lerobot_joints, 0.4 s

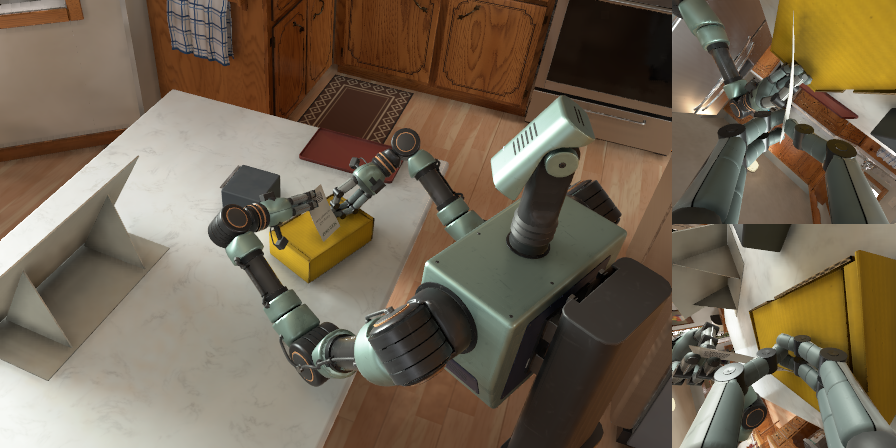R joints 30 5 90 61 -98 121, 585 -81 1011, 16 81 -56, -11 -55 -83, 0, tips 0 -4 144, 12 0 145, -12 0 145. L joints 35 -2 84 73 -93 -114, 588 -4 1085, 7 -96 -26, 78 21 -59, 0, tips 0 7 144, 12 -4 146, -12 -6 146. Torso joints 721. Base. Camera -290 760 2073, 53 -52 -67, -67 -74 4
{"right_j1.pos": 30.3, "right_j2.pos": 5.5, "right_j3.pos": 90.1, "right_j4.pos": 60.7, "right_j5.pos": -98.2, "right_j6.pos": 121.2, "right_grip.pos": 0, "right_thumb_x.pos": 0.0, "right_thumb_y.pos": -4.2, "right_thumb_z.pos": 143.8, "right_index_x.pos": 11.5, "right_index_y.pos": 0.4, "right_index_z.pos": 144.9, "right_middle_x.pos": -11.5, "right_middle_y.pos": -0.2, "right_middle_z.pos": 144.7, "left_j1.pos": 34.7, "left_j2.pos": -2.4, "left_j3.pos": 83.5, "left_j4.pos": 72.6, "left_j5.pos": -93.2, "left_j6.pos": -114.4, "left_grip.pos": 0, "left_thumb_x.pos": 0.0, "left_thumb_y.pos": 7.2, "left_thumb_z.pos": 144.5, "left_index_x.pos": 11.5, "left_index_y.pos": -4.1, "left_index_z.pos": 146.2, "left_middle_x.pos": -11.5, "left_middle_y.pos": -5.8, "left_middle_z.pos": 146.0, "t1.pos": 720.6, "forward.pos": 0.0, "left.pos": 0.0, "turn_left.pos": 0.0}

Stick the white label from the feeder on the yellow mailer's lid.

{"right_j1.pos": 30.2, "right_j2.pos": 5.4, "right_j3.pos": 90.1, "right_j4.pos": 60.7, "right_j5.pos": -98.1, "right_j6.pos": 121.1, "right_grip.pos": 0, "right_thumb_x.pos": 0.0, "right_thumb_y.pos": 5.0, "right_thumb_z.pos": 138.7, "right_index_x.pos": 11.5, "right_index_y.pos": -5.9, "right_index_z.pos": 141.9, "right_middle_x.pos": -11.5, "right_middle_y.pos": -6.4, "right_middle_z.pos": 141.7, "left_j1.pos": 35.9, "left_j2.pos": -2.2, "left_j3.pos": 83.4, "left_j4.pos": 73.2, "left_j5.pos": -94.3, "left_j6.pos": -110.1, "left_grip.pos": 0, "left_thumb_x.pos": 0.0, "left_thumb_y.pos": -7.2, "left_thumb_z.pos": 136.8, "left_index_x.pos": 11.5, "left_index_y.pos": 6.9, "left_index_z.pos": 140.9, "left_middle_x.pos": -11.5, "left_middle_y.pos": 5.8, "left_middle_z.pos": 140.2, "t1.pos": 720.5, "forward.pos": 0.0, "left.pos": 0.0, "turn_left.pos": 0.0}
